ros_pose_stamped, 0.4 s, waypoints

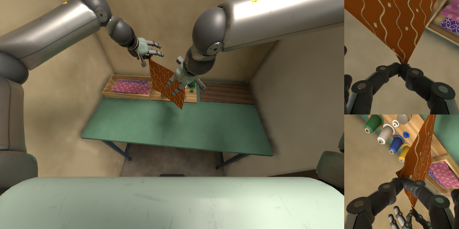R 567 -50 1119, 66 9 -74, -58 69 -43, 0, tips 0 -6 145, 23 88 141, 0 5 148, -23 78 145. L 738 134 1117, 63 -21 -74, -10 93 -35, 0, tips 0 4 144, 23 -77 145, 0 -8 148, -23 -78 145. Base. Head 0 56. Camera 126 1 1461, 56 0 -83, 0 -100 0
right_pose: {position: {x: 0.5665, y: -0.0496, z: 1.1187}, orientation: {x: -0.380, y: 0.853, z: -0.099, w: 0.344}}
right_gripper: {position: 0.0000}
right_thumb: {thumb_x: 0.0000, thumb_y: -0.0061, thumb_z: 0.1450}
right_index: {index_x: 0.0230, index_y: 0.0880, index_z: 0.1407}
right_middle: {middle_x: 0.0000, middle_y: 0.0055, middle_z: 0.1483}
right_ring: {ring_x: -0.0230, ring_y: 0.0775, ring_z: 0.1451}
left_pose: {position: {x: 0.7376, y: 0.1342, z: 1.1172}, orientation: {x: -0.107, y: 0.927, z: -0.153, w: 0.324}}
left_gripper: {position: 0.0000}
left_thumb: {thumb_x: 0.0000, thumb_y: 0.0040, thumb_z: 0.1445}
left_index: {index_x: 0.0230, index_y: -0.0773, index_z: 0.1450}
left_middle: {middle_x: 0.0000, middle_y: -0.0075, middle_z: 0.1484}
left_ring: {ring_x: -0.0230, ring_y: -0.0775, ring_z: 0.1451}
base: {forward: 0.0000, left: 0.0000, turn_left: 0.000}
head: {pan: 0.001, tilt: 0.977}

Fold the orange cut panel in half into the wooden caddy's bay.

right_pose: {position: {x: 0.5650, y: -0.0494, z: 1.1196}, orientation: {x: -0.381, y: 0.852, z: -0.099, w: 0.345}}
right_thumb: {thumb_x: 0.0000, thumb_y: 0.0097, thumb_z: 0.1366}
right_index: {index_x: 0.0230, index_y: 0.0893, index_z: 0.1402}
right_middle: {middle_x: 0.0000, middle_y: -0.0223, middle_z: 0.1319}
right_ring: {ring_x: -0.0230, ring_y: 0.0772, ring_z: 0.1452}
left_pose: {position: {x: 0.7363, y: 0.1345, z: 1.1182}, orientation: {x: -0.107, y: 0.927, z: -0.153, w: 0.325}}
left_thumb: {thumb_x: 0.0000, thumb_y: -0.0098, thumb_z: 0.1375}
left_index: {index_x: 0.0230, index_y: -0.0777, index_z: 0.1455}
left_middle: {middle_x: 0.0000, middle_y: 0.0196, middle_z: 0.1333}
left_ring: {ring_x: -0.0230, ring_y: -0.0776, ring_z: 0.1450}
base: {forward: 0.0283, left: -0.0016, turn_left: 0.110}
